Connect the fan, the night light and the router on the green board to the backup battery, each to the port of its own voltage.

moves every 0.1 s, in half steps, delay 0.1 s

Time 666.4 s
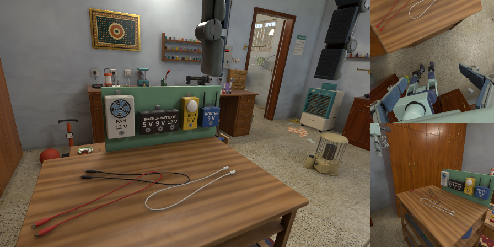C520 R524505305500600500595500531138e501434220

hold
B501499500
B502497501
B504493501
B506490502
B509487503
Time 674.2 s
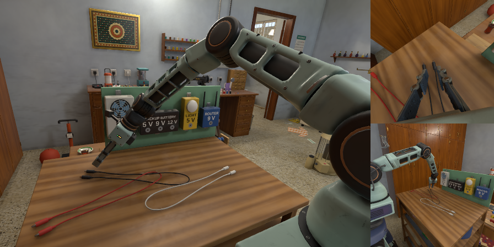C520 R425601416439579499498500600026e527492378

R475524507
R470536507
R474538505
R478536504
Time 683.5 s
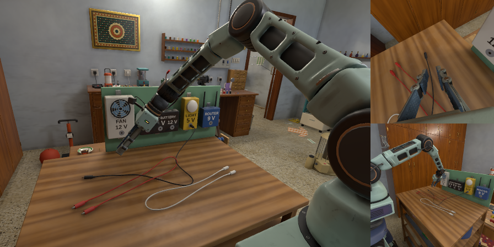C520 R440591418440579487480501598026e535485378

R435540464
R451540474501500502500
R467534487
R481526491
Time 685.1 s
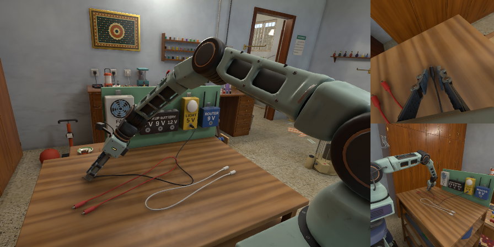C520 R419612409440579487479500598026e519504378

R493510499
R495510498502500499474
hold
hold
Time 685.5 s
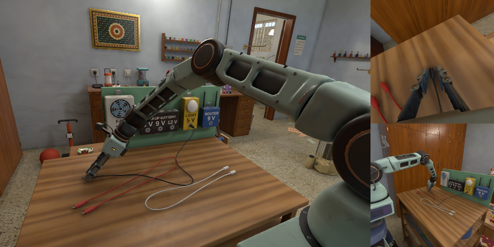C520 R418612409440579487479500598019e519505378

hold
hold
hold
R499508503500500500500
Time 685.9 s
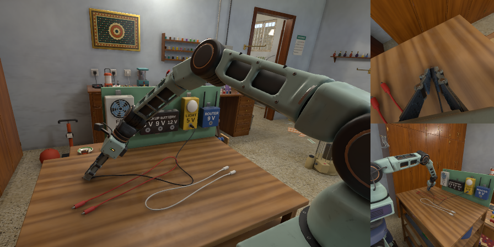C520 R418612409440579487479500598011e519505378

hold
hold
R502488504
R507466506501502497500
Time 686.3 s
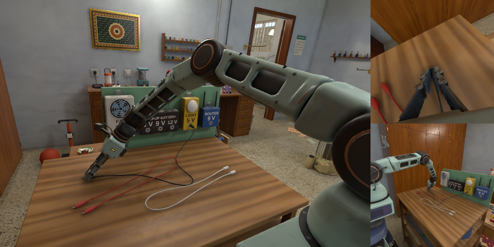C520 R418611409440579487479500598011e519504378

R520438510503510488500
R538424515503522474500
R556422525503538463500
R571428533500548458500
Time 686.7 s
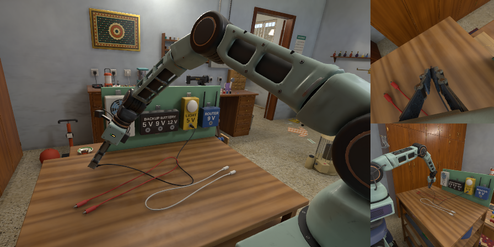C520 R426597412452588497495501600011e515486368

R582434544498556461500
R589446549496562469500
R591464555496566482500e489468461
R595474562499568494500
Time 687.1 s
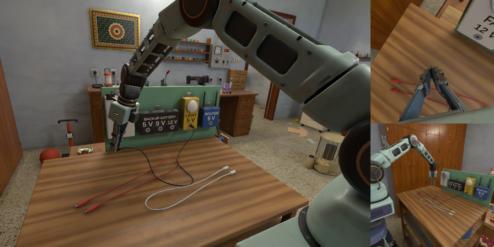C520 R445585423475596511540500592011e511474355

R590486566505566506500
R581494570511562515500
R570504575520558519500
R554510579525550521500
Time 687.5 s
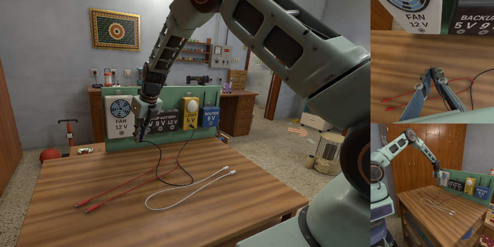C520 R462584438475592530577500563011e515469354

R535512576526540519500
R516510568524528513500
R498508554514516507500
R489504538
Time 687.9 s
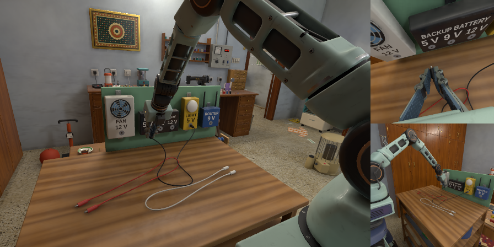C520 R467586453475583550590501544011e513472356

R491502519502500499500
R498500505
hold
hold
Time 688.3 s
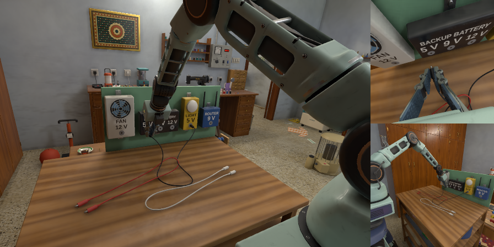C520 R466586455475583550590500544011e512474357

R497498512
R496498524500502500500
R497498528
R497498526
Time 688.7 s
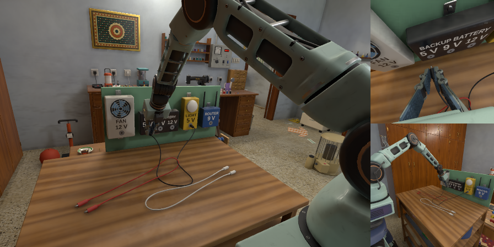C520 R466586459476583550590500543011e512476358

R498496523
R495498518
R493500514
R492500512
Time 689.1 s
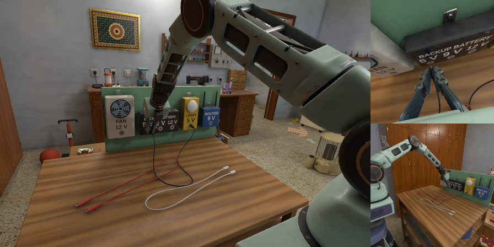C520 R465585464476583550590500543011e511479360

R492498515
R492498515
R492498515
R491496518
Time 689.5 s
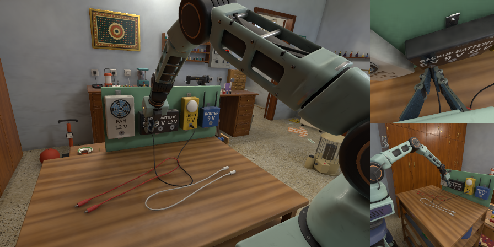C520 R464586466477584549590500543011e510483361

R489492523503502503500
R488492521
R488492521
R489492518
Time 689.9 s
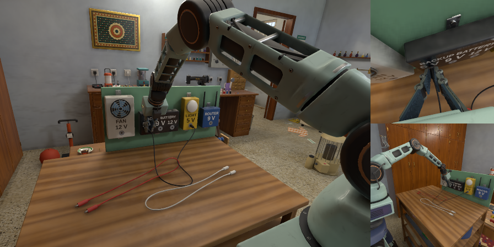C520 R463586467477585548591500542011e510485362

R492494512
R497498503
R499498498
R501498497
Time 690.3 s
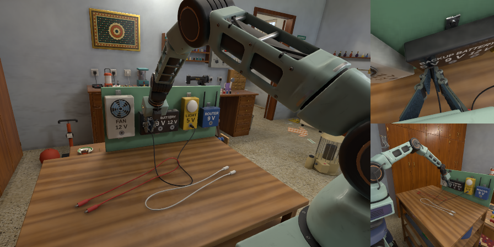C520 R463586467476583550591500542011e510483362

R501496497
hold
hold
R501496497500500500511
hold
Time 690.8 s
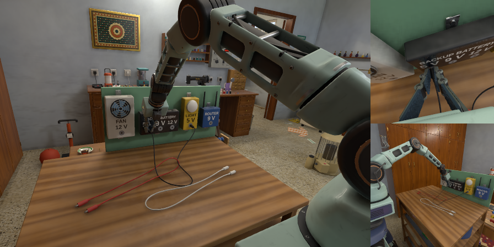C520 R463586467476583551591500542012e510482361

hold
R499500498
R501504497503498501500
R504504494506498504500
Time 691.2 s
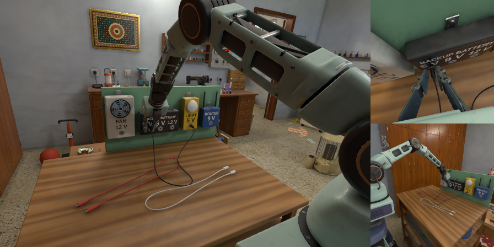C520 R463586466476582551590500543023e511482361

R506504493508498503500
R504502494508498503500
R502502495505498502500
hold
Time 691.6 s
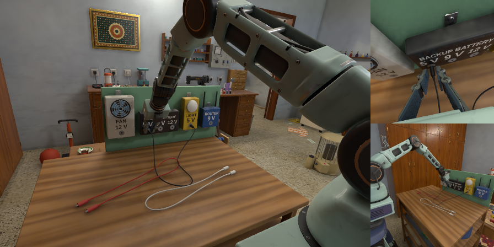C520 R464586465473579555590500544023e513479361

R502500499
hold
R500502500500500500477
hold
hold
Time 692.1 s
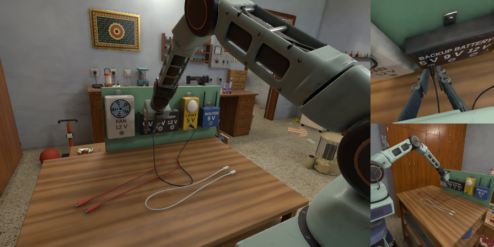C520 R464586465473579555590500544021e513479361

hold
hold
hold
hold
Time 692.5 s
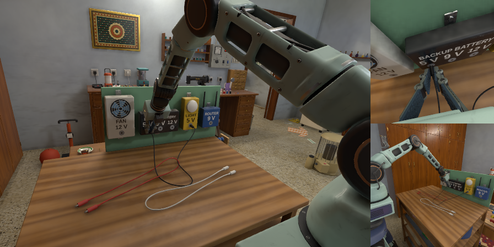C520 R464586465473579555590500544011e513479361

hold
R500504500511498506500
R500506500520498510500
R498502505512500508500
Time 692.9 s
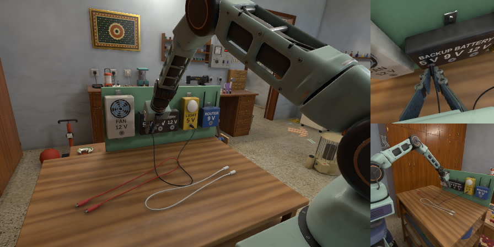C520 R465587464470574561589500545011e517477364

R494498511
R491496518500500500500
R489496523
R489494523
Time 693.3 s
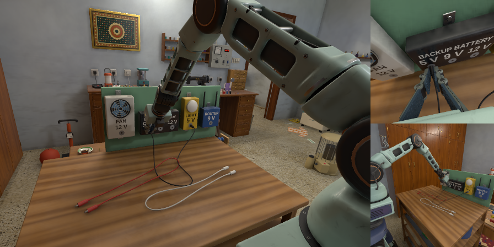C520 R464587465469572562589500545011e517478364

R484492527
R485492529
R486492526
R492496515
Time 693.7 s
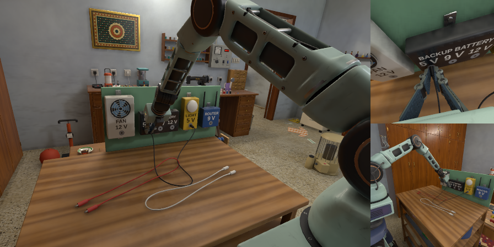C520 R464587466470574560589500545012e516479364

R494500507
R497500503
R500500500
hold
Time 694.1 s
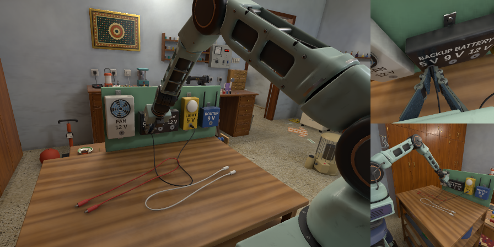C520 R464587466469572562589500545011e518478364

hold
R500500500500500500514
hold
hold
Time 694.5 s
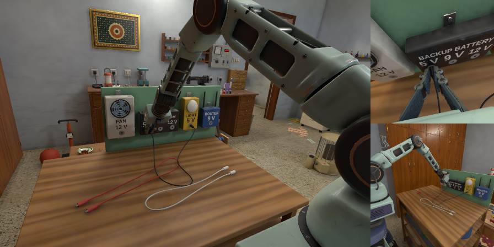C520 R464587466469571563589500545013e518478364

R500500500
R504498498
R516490488
R535482480
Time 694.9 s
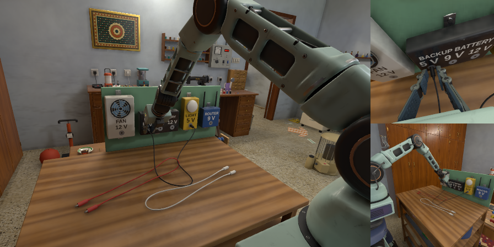C520 R465587465469571563589500545026e519476364

R562472487497500499500
R584468501495500498500
R598468516494500496500
R604472529494500496500
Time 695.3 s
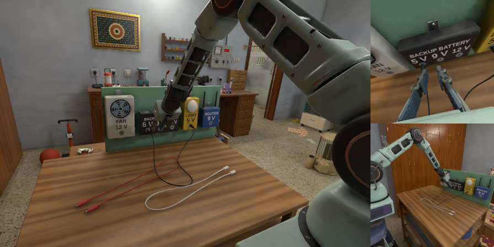C520 R479580463469573561590500545026e533467365

R603476541494500496500
R600482544492500497500
R598482549494500496500
R593486549494500496500
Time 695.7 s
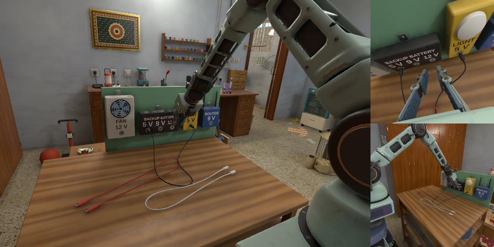C520 R502575472471577558590500544026e549465370

R579492547495500498500e542514520
R562498544497500499500
R540504534
R523508525
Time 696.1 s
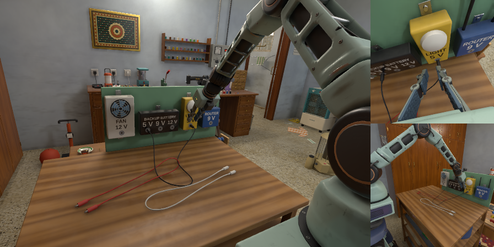C520 R518574482472579555589500545026e557468374

R509506515
R502504504
hold
hold
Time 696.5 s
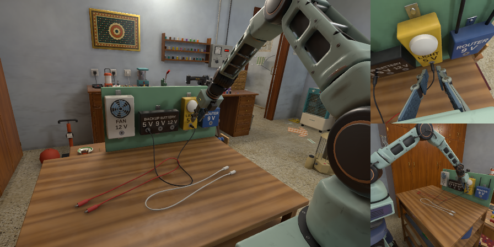C520 R520575484472579555589500545026e558470375

R496512506
R493526514
R491536518
R491534518
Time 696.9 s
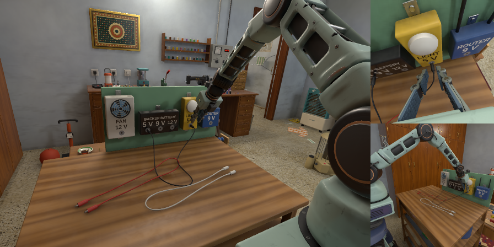C520 R519579486473579555590500545026e557474378

R492530515
R493522514
R494516511
R496512506
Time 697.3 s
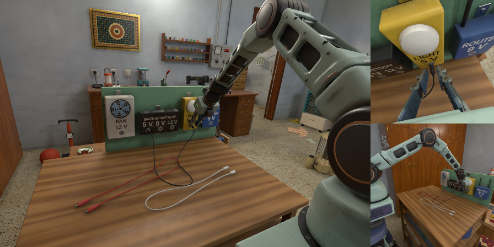C520 R517585490472579555590500545026e555479381

R497506503
hold
hold
R502500499500500500474
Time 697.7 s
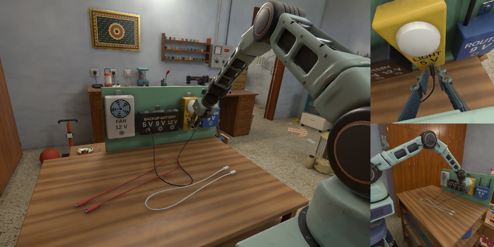C520 R516586490473579555590500545026e555480382

hold
hold
hold
hold
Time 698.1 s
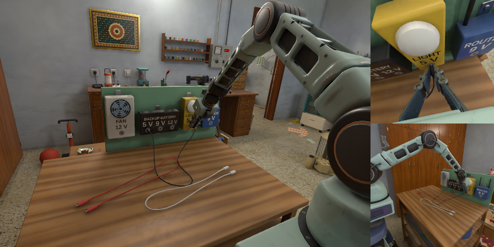C520 R517586490472579555590500545012e555480382

hold
hold
hold
R500502500503500501500
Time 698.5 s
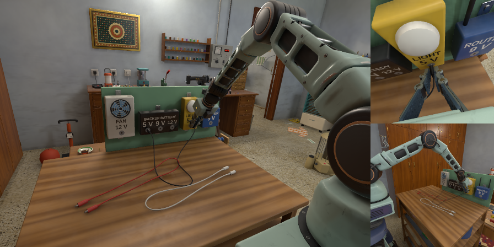C520 R517586490472579555590500545011e555480382

R499502503506500504500
R496500506
R494498511
R491496518
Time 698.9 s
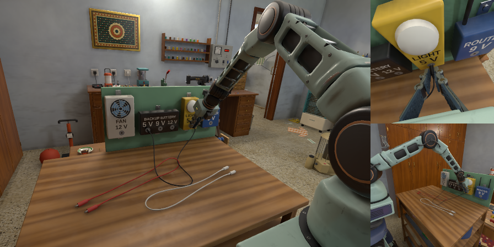C520 R517586490471577557590501545011e557481382

R489496523
R489494523
R486494526
hold
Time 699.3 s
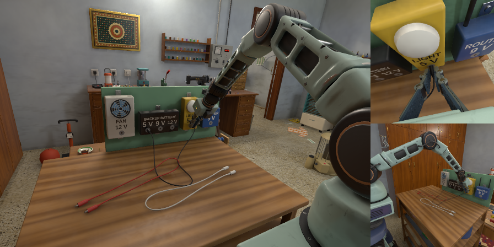C520 R516586491472579555590501545011e555482383

hold
R491496518
R495500509
R497500503
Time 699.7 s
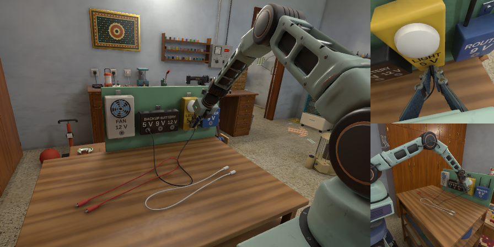C520 R516586491472578556590500544011e556481382

R498500501
R498500501503500501500
hold
hold
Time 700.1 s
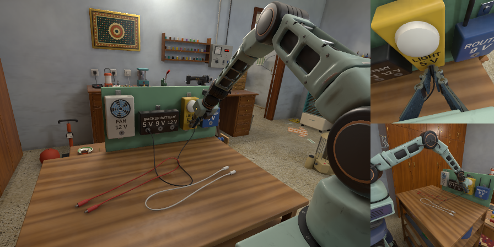C520 R516586491471577558590500544011e557481382

R498500501500500500514
hold
hold
hold
R503500497
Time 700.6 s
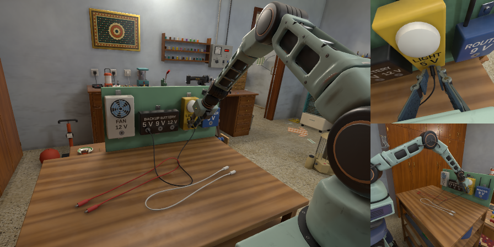C520 R516586491471577558590500544026e557481382

R509492481
R517482461499502498500
R529478438486514493500
R534480420471528489500
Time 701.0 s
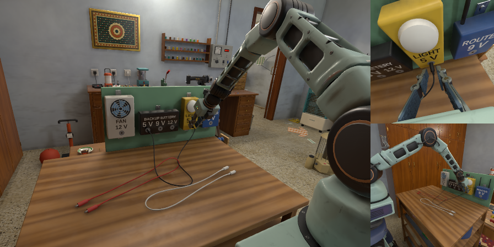C520 R519584485473578557591500543026e556473377

R534482412462542489500
R539488407457552489500
R537494408462560493500
R534504407470566496500
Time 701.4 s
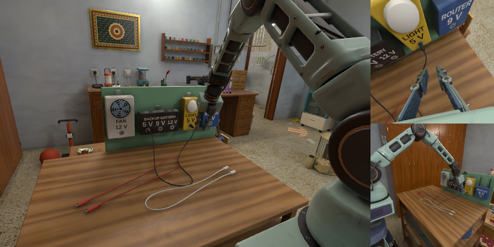C520 R527581466494592538599501512026e535466365

R533514405482570499500
R531522406495570498500
R531528415510568493500
R531536419520566486500
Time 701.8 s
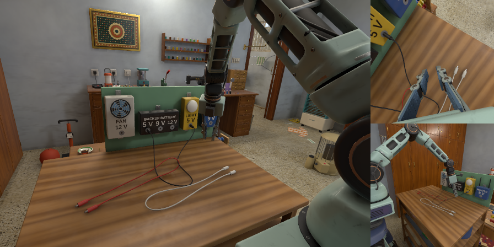C520 R534584445511595528592501461026e521464354

R528540432525558482500
R527542448527550477500
R525542464524540476500
R520540477520530477500
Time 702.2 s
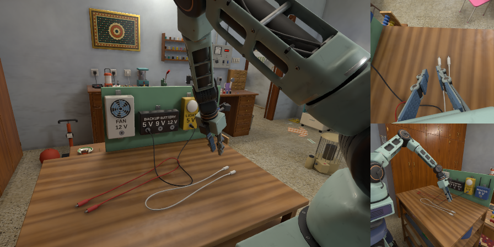C520 R540593432537586536569500428026e496480340

R515536491513516485500
R511530499506506493500
R507516501
hold
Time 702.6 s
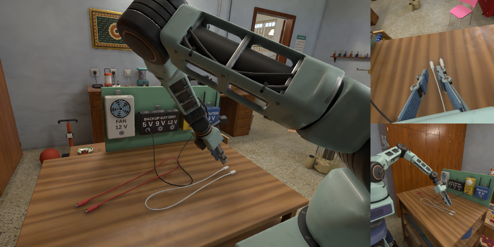C520 R543600430549579538561500421026e488492337

hold
hold
R509514509
R517526517
